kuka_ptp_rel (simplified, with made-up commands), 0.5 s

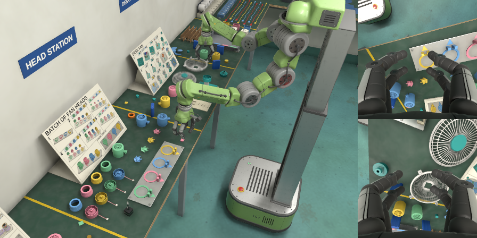R joints 10 31 10 67 128 138 98, 599 -294 150, 0 0 -100, 95 33 0, 53, tips 18 -35 147, 18 35 147, -18 34 147, -18 -35 147. L joints 35 2 42 66 126 141 -15, 450 453 145, 0 0 -100, 27 96 0, 38, tips 18 27 146, 18 -27 147, -18 -27 146, -18 27 146. Torso joints 787. Base. Camera 57 1550 1197, 27 -72 -64, -93 -38 3

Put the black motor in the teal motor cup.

R: PTP_REL {A1 0.09, A2 0.05, A3 -0.05, A4 -0.06, A5 0.10, A6 -0.09, A7 -0.02}
R: GRIP(53.3)
L: PTP_REL {A1 -0.09, A2 -0.10, A3 0.08, A4 0.08, A5 -0.09, A6 0.08, A7 0.02}
L: GRIP(37.9)
SET_base({forward 29.7, left 118.9, turn_left 0.00})
